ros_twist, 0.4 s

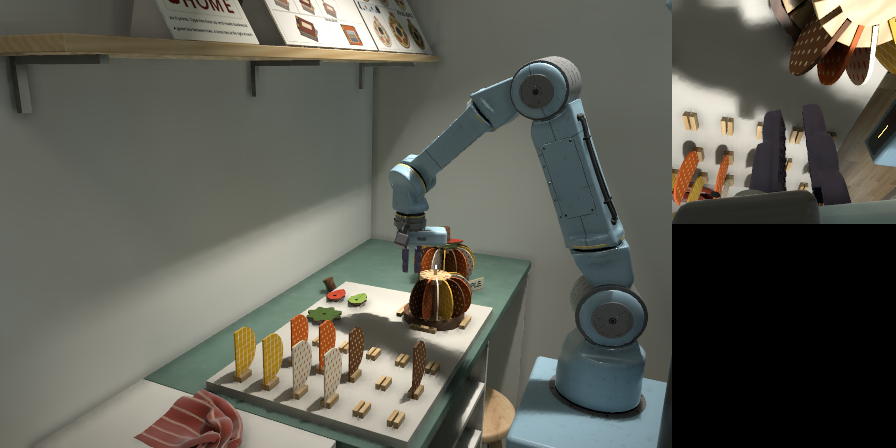R 457 -46 166, 1 0 -100, -92 -39 -1, 13. Base. Camera 47 1084 581, 45 -86 -26, -89 -46 0

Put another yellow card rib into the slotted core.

twist: {linear: {x: 0.099, y: 0.240, z: 0.000}, angular: {x: 0.00, y: 0.00, z: 2.12}}
gripper: {position: 0.013}
cmd_vel: {linear: {x: 0.000, y: 0.000}, angular: {z: 0.000}}
